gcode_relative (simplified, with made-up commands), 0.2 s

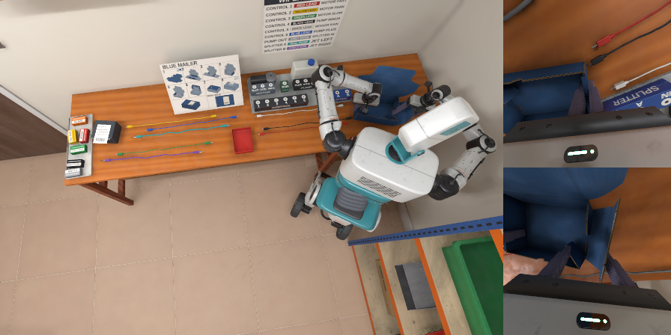R 516 -70 874, 1 22 -98, 25 -94 -21, 80. L 466 165 831, 17 5 -98, -26 97 1, 9. Base. Camera -551 351 2217, 28 14 -95, 44 -90 0

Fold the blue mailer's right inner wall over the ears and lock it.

T1 G91 G1 X-5.2 Y20.1 Z4.7 A1.9 B0.5 C-0.3 S79.8
T2 G91 G1 X0.0 Y0.0 Z0.0 A0.0 B0.0 C0.0 S0.0
